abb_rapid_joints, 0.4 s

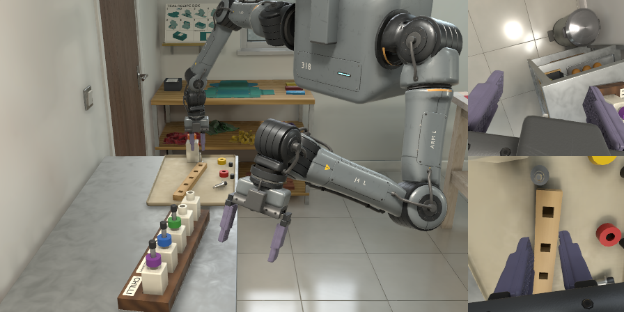R joints 67 103 -135 78 -24 17 16, 48 -733 961, -1 1 -100, -84 54 1, 31. L joints 13 17 -24 118 41 -109 19, 490 220 1142, 33 1 -94, 50 -85 17, 94. Torso joints 641. Camera 967 874 1640, -52 -77 -36, -82 57 -1
T_ROB_R: MoveAbsJ [67.2,103.2,-135.1,77.7,-24.1,16.7,15.6], vmax, fine, tool0;
T_ROB_R: g_MoveTo 30.7;
T_ROB_L: MoveAbsJ [12.8,17.4,-23.9,117.9,40.8,-109.3,18.9], vmax, fine, tool0;
T_ROB_L: g_MoveTo 94.0;
Set_torso [640.9];

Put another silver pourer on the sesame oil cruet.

T_ROB_R: MoveAbsJ [48.9,89.2,-147.7,60.4,10.1,28.8,40.9], vmax, fine, tool0;
T_ROB_L: MoveAbsJ [13.1,17.5,-24.0,118.0,40.7,-109.7,19.1], vmax, fine, tool0;
Set_torso [638.5];
